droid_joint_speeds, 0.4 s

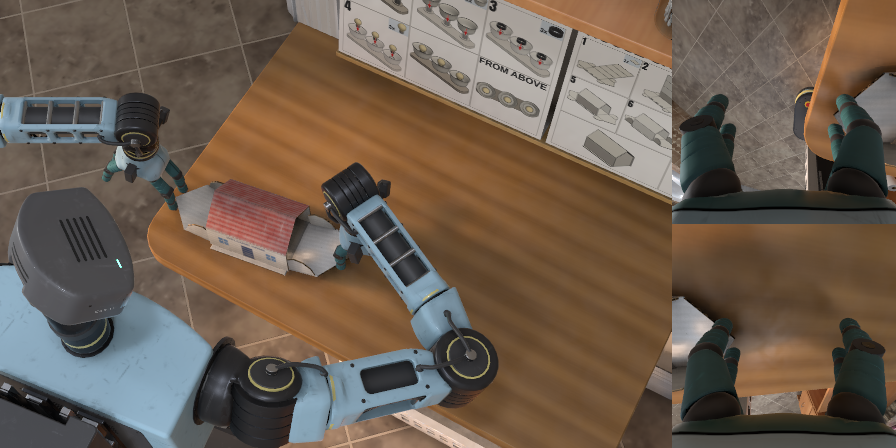R joints 61 55 -64 117 -110 107 -34, 423 -251 45, 0 -19 -98, -1 -98 19, 112, tips 19 -62 133, 19 66 131, -19 66 131, -19 -62 133. L joints 84 47 -91 114 -100 96 -22, 423 187 44, 0 18 -98, 1 -98 -18, 112, tips 19 63 132, 19 -66 131, -19 -66 131, -19 62 132. Torso joints 655. Camera -253 -534 1582, 41 22 -88, 38 -92 -5

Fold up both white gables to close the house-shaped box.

[0.21, 0.00, -0.15, 0.00, 0.13, -0.02, 0.06, 0.00, -0.002, -0.008, -0.004, 0.000, 0.000, 0.000, 0.000, 0.000, 0.000, 0.000, -0.008, -0.003, 0.05, -0.04, 0.04, -0.01, 0.06, 0.06, 0.03, 0.00, -0.002, 0.006, -0.003, 0.000, 0.000, 0.000, 0.000, 0.000, 0.000, 0.000, 0.008, -0.003, -0.001]
